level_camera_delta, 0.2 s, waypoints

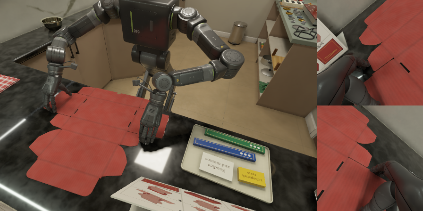R -450 602 611, 7 100 5, -34 7 -94, 96, tips 15 -12 123, 21 106 124, 5 107 125, -13 107 122, -28 104 102. L -24 601 458, -2 100 9, 34 -8 94, 96, tips 15 12 123, 21 -106 124, 5 -107 125, -13 -107 122, -28 -104 102. Base. Camera 621, 3 71 71, 100 -4 0

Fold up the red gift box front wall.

R501502507501502499500t500500500i500500500m500496501 L499501499501501500500t500500500m501498500 B500500500
